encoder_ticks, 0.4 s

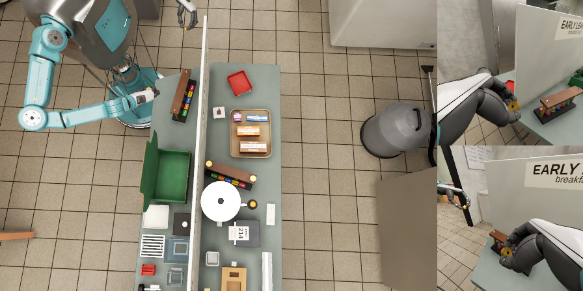R joints 39 78 -57 121 105 -33 10, 359 -201 238, -27 58 -77, 91 42 0, 18, tips 15 30 124, 24 61 125, 7 64 125. L joints 67 74 -94 137 20 -35 112, 385 162 239, 5 -64 -77, -100 -8 0, 18, tips 15 -29 124, 23 -62 125, 6 -63 125. Torso joints 409. Base. Camera 866 -626 1504, -9 23 -97, 93 37 0
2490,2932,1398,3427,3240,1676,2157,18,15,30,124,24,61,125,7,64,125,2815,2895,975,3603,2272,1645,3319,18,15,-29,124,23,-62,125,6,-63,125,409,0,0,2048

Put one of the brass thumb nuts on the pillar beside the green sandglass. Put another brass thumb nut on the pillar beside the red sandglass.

2492,2930,1397,3429,3233,1676,2165,3,16,39,122,23,57,124,7,59,124,2816,2897,974,3601,2275,1650,3316,3,16,-43,120,23,-55,123,6,-56,122,409,-15,-74,2134
